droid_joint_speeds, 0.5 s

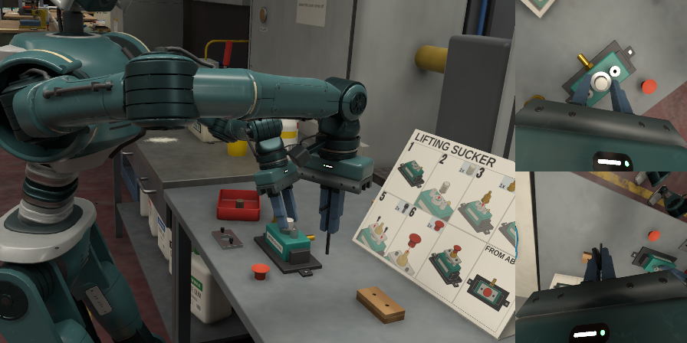R joints 109 41 -110 86 -75 83 165, 523 -232 192, 0 1 -100, -83 56 1, 4. L joints 59 25 -68 107 -129 90 43, 465 37 82, 30 -16 -94, -47 -88 0, 36. Torso joints 432. Base. Camera 417 -1061 547, -2 95 -31, 100 4 5

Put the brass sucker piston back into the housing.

[0.00, 0.00, 0.00, 0.00, 0.00, 0.00, 0.00, 1.00, 0.05, 0.01, 0.04, 0.02, 0.07, 0.06, 0.00, 0.65, 0.000, 0.000, 0.000, 0.000]
